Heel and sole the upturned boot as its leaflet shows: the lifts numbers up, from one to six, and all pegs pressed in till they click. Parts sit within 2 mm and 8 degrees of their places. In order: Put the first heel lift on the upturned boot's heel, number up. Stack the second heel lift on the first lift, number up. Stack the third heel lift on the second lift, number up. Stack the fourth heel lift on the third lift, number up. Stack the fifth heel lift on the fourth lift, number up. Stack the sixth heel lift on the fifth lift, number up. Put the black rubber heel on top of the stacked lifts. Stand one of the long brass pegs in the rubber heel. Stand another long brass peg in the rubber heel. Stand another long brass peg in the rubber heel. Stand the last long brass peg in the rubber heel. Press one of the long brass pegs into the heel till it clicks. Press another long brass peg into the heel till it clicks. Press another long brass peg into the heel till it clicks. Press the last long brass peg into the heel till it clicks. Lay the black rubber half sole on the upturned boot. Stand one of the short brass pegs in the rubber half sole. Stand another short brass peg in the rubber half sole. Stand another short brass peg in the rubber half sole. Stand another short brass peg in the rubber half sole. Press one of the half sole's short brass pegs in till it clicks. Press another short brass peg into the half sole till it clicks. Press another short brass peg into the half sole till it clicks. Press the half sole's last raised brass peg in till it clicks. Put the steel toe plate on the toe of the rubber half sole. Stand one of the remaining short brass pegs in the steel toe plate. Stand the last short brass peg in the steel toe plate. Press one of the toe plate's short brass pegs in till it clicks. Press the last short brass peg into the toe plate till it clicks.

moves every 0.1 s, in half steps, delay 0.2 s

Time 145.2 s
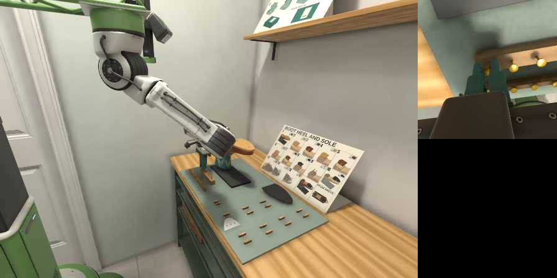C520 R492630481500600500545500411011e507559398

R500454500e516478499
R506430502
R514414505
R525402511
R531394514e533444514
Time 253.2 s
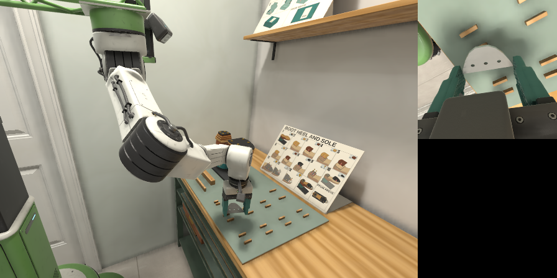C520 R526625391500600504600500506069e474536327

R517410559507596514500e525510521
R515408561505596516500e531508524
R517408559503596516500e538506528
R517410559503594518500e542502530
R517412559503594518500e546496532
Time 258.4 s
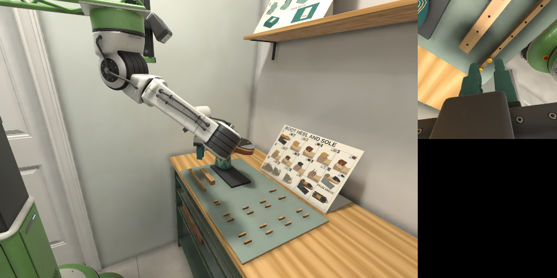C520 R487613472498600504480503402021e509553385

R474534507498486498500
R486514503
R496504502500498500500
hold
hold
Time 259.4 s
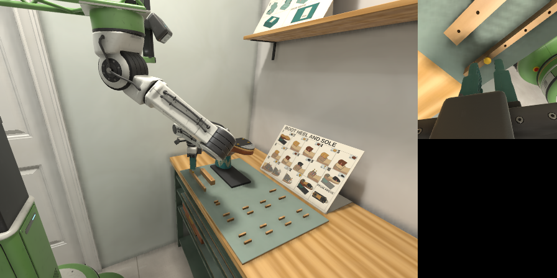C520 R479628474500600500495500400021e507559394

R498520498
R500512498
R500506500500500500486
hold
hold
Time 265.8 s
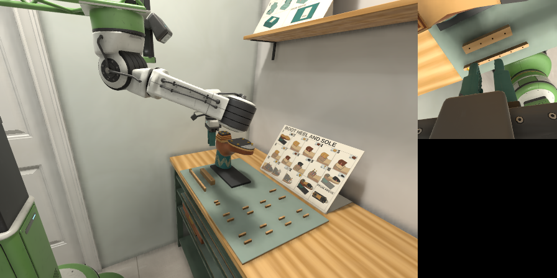C520 R500593471500600499526499403021e520532386

R424590532502482502500e481552549
R428584532502484500500
R435576528502486500500
R451556521502488500500
R471534512502492500500
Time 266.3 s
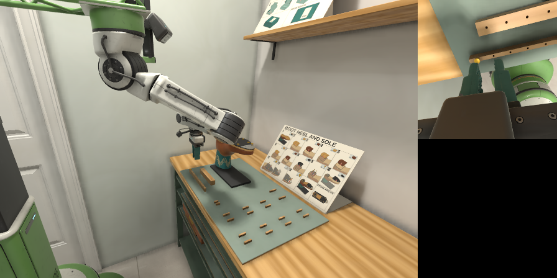C520 R481617480500600499541499409021e515547400

R486516507
hold
hold
hold
R498516500
R498534500
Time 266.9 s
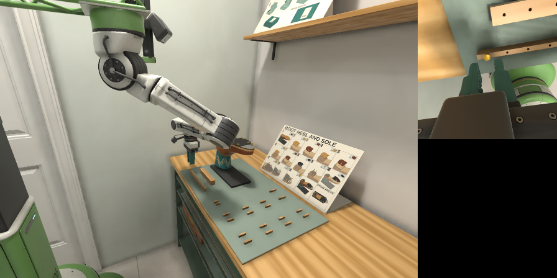C520 R475623482500600500545500411021e511553405

R498540498e492512504
R498536498
R498528500
R498518500
R500510500
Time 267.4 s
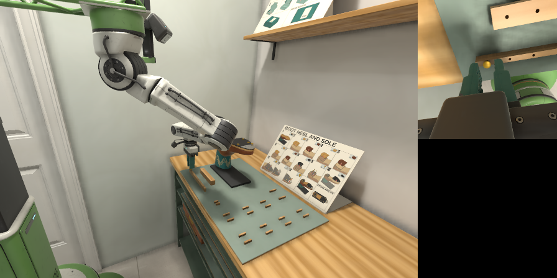C520 R475631482500600500545500411021e510555406

R500506500500500500486
hold
hold
hold
hold
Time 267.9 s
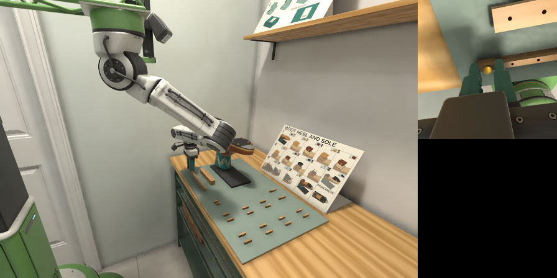C520 R475634482500600500545500411021e509557406

hold
R500496500500500500495
R502476498500500500495
R508452496
R527428484e527458478
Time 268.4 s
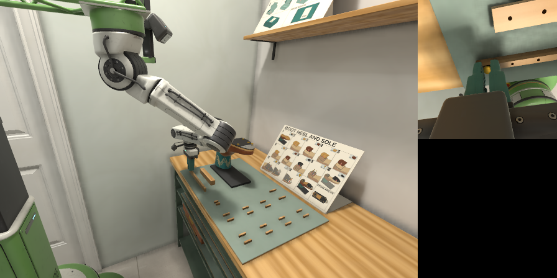C520 R475634482500600500545500411011e509557406

R549414473e534442464
R562408467e533436452
R564406464e529434448
R566406462e525432449
R566406462e521430449
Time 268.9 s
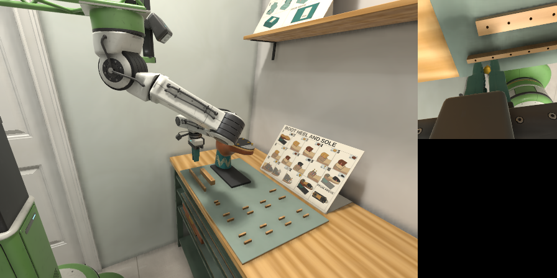C520 R484615477500600501545500411011e515546398

R566406464
R566404464
R568406462
R572412460
R580426458e497438448
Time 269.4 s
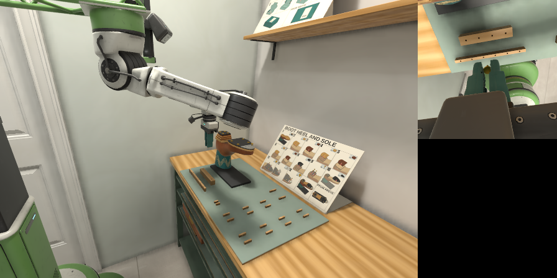C520 R501590468500600501545500411011e520528384

R589442451e491446448
R599466446
R603488444
R595502449
R580508456
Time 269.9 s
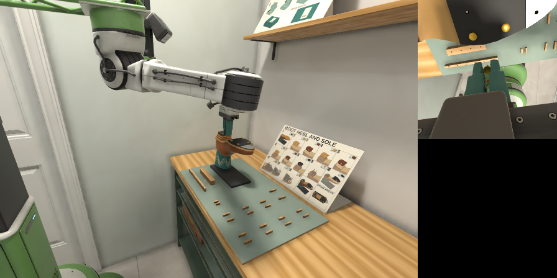C520 R523573456500600500545500411011e519514369

R550516471
R525522485
R508516496e500502500
hold
R500500500
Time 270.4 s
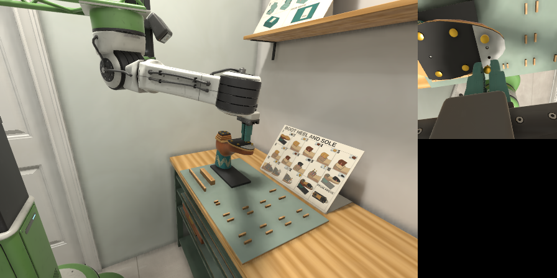C520 R541575446500600500545500411011e516515363

hold
hold
R498504500
R498508500
R498512500
R498512500
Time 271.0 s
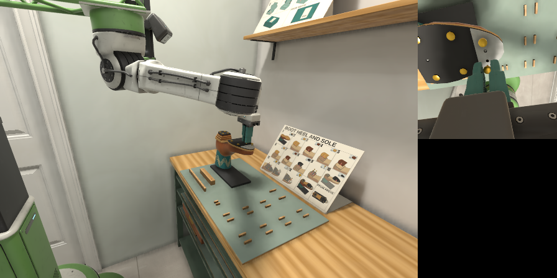C520 R541577446500600500545500411011e516515363

R500510500
R500510500
R500510500
R500508500500500500510
R500506500500500500507
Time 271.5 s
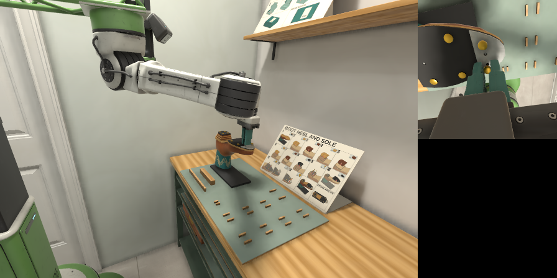C520 R541580446500600500545500411011e516517363

hold
hold
hold
hold
R498488500
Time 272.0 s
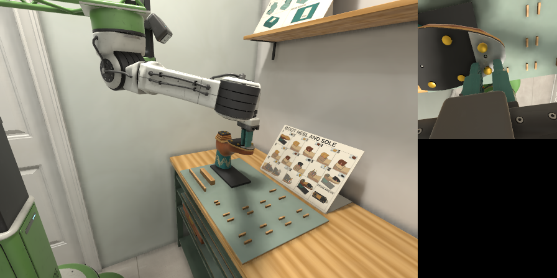C520 R541581446500600500545500411018e516518363

R498478500500500500482
R500482500
R500492500
hold
R500502500
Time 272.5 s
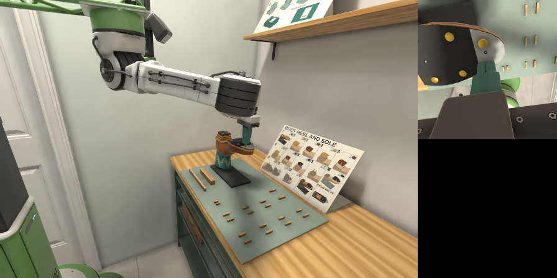C520 R541578446500600500545500411000e516516363

R500512500
R500522500
R500524500
R500524500
R500522500
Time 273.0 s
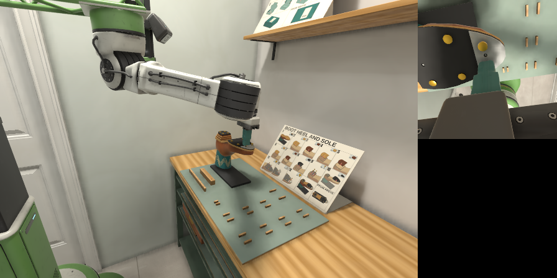C520 R541581446500600500545500411000e516517363

R500512500
R500492500e502488500
R504474502
R519468509
R533480518
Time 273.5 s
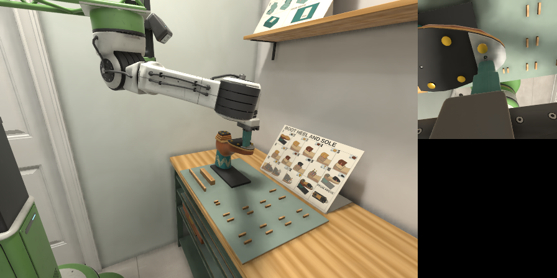C520 R541581446500600500545500411000e516518363

R535496520
R529508514
R516518507
R506524502
R500524500
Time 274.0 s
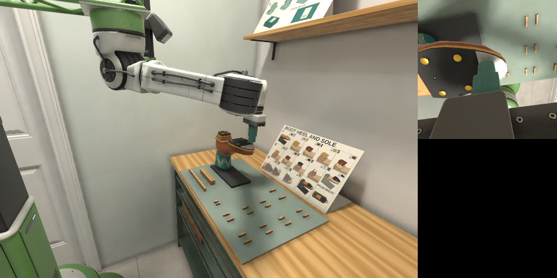C520 R549579450500600500545500411000e518516369

R498524500
R498522500
R498512500
R498498500e502490500
R498484500
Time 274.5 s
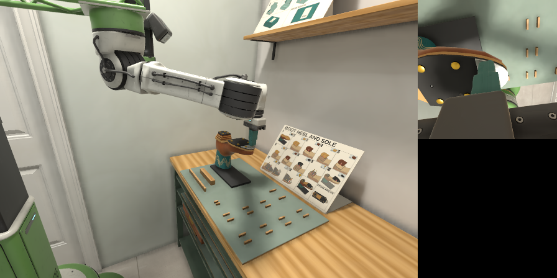C520 R549582450501600500545500411000e518518369

R498472500
R498470500
R498484500
R500494500
hold
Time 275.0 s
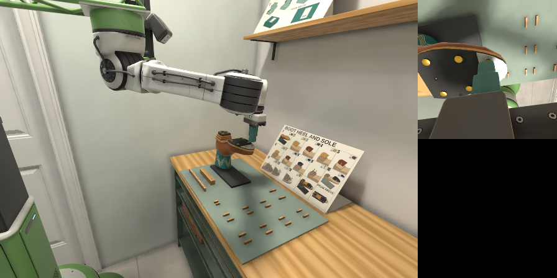C520 R549577450500600500545500411000e518515369

hold
R496474498500500500540
R488448493500500500540
R463428480500500500540
R438422469500500500540e484454457
R426424464500500500540
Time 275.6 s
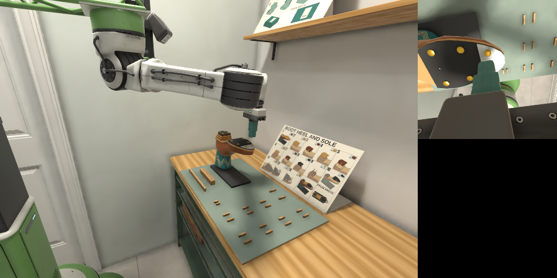C520 R547570449500600500545500411000e518512368

R426434464498500500540
R442452471498500502540
R461468480500500502540
R481484491500500502540
R494494496500500502540
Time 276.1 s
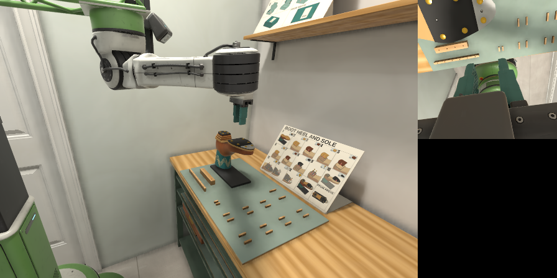C520 R530553441501600500545500411035e513502357

R498500500500500502540
R500500500500500500536
R500500500
hold
hold
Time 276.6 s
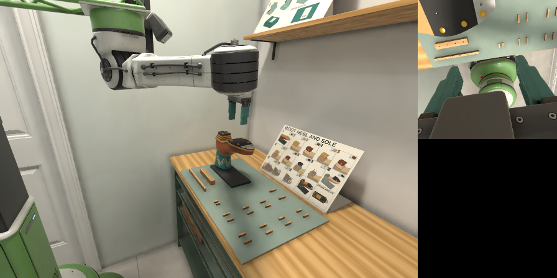C520 R529552440500600500545500411080e512501355

hold
hold
hold
hold
hold
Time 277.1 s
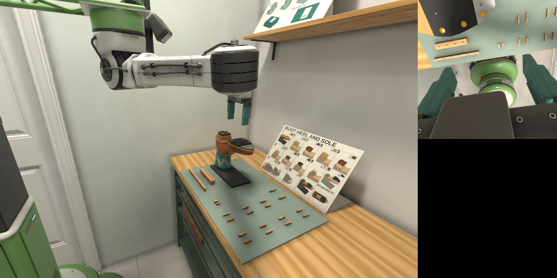C520 R529552440500600500545500411094e512501355

hold
hold
hold
hold
hold
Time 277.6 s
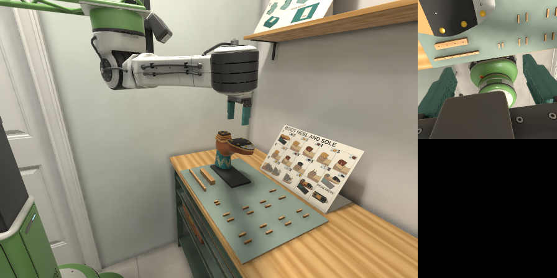C520 R529552440500600500545500411094e512501355

done
